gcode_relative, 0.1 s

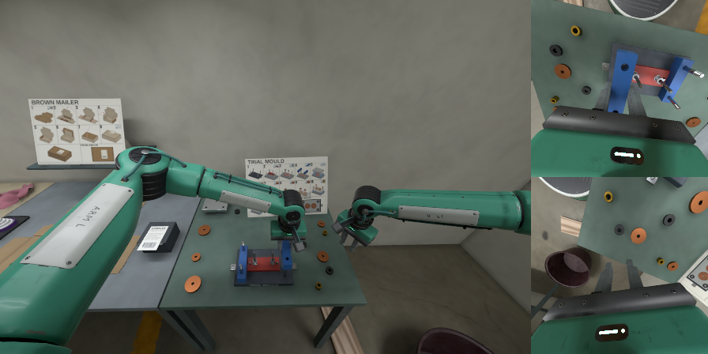R 502 -294 157, 0 -1 -100, 81 58 0, 26. L 502 -78 142, -1 1 -100, 0 100 1, 30. Base. Camera 144 -3 716, 81 -1 -59, -1 -100 0

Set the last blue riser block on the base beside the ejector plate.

T2 G91 G1 X-0.6 Y0.2 Z-3.5 A0.0 B0.0 C0.0 S19.7
